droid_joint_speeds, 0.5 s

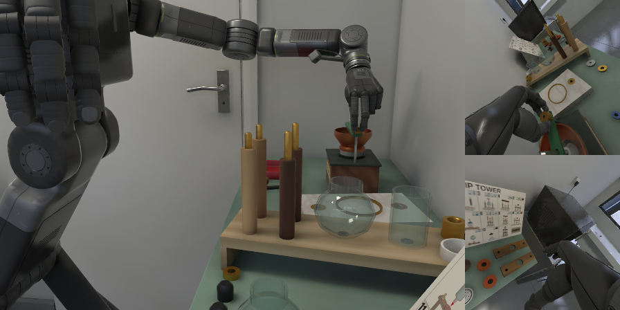R joints 116 102 -96 132 -120 104 -100, 288 -501 348, 0 0 -100, 50 -87 0, 96, tips 15 -12 123, 21 106 124, 4 106 125, -13 107 122, -28 104 102. L joints 72 32 -69 48 109 -76 -80, 588 219 185, 5 -4 -100, -7 100 -4, 16, tips 16 -31 124, 24 -63 125, 5 -61 125, -10 -43 56, -22 -42 51. Torso joints 373. Base. Camera 439 -759 377, -15 95 -26, 99 15 -3

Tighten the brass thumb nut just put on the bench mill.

[0.00, 0.00, 0.00, 0.00, 0.00, 0.00, 0.00, 0.00, 0.000, 0.000, 0.000, 0.000, 0.000, 0.000, 0.000, 0.000, 0.000, 0.000, 0.000, 0.000, 0.000, 0.000, 0.000, 0.00, 0.00, 0.00, 0.00, 0.00, 0.00, 0.00, 0.81, 0.002, 0.039, 0.012, 0.003, -0.023, 0.006, 0.000, -0.021, 0.008, 0.000, 0.000, 0.000, 0.000, 0.000, 0.000, 0.000, 0.000, 0.000, 0.000]
